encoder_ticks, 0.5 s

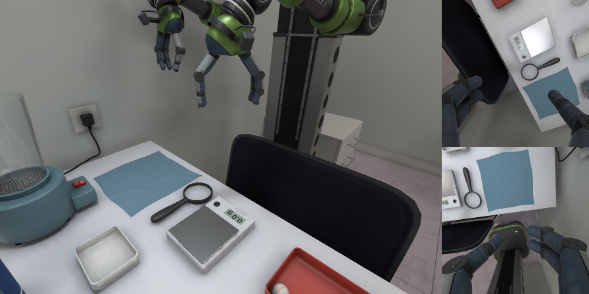R joints 11 -9 121 43 -104 100, 426 -214 1079, 10 1 -100, -15 -99 -2, 33, tips 0 -26 145, 12 25 146, -12 25 146. L joints -16 2 105 15 -69 158, 514 64 1048, -1 0 -100, 79 -61 -1, 97, tips 0 58 145, 12 -57 146, -12 -57 146. Torso joints 843. Base. Camera 892 335 1181, -70 -54 -47, -61 79 0
2173,1949,3424,2534,868,3180,33,0,-26,145,12,25,146,-12,25,146,1863,2068,3243,2215,1257,3849,97,0,58,145,12,-57,146,-12,-57,146,843,0,0,2048

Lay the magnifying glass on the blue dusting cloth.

2168,1947,3427,2531,871,3183,33,0,-26,145,12,25,146,-12,25,146,1867,2065,3246,2218,1257,3845,97,0,58,145,12,-57,147,-12,-57,147,843,16,-27,1995
